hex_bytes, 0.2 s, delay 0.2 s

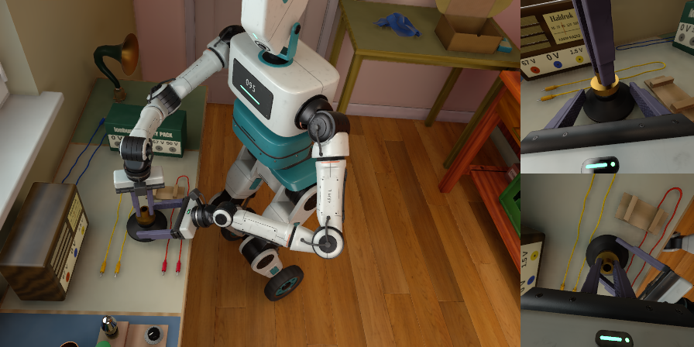R -241 1005 744, 0 100 0, 97 0 25, 25. L -235 1052 743, -91 40 14, 15 1 99, 100. Base. Camera 1081, 8 73 68, 99 -11 0

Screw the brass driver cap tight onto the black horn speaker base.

8038017F6800802736AF5800800800800800800389800800800
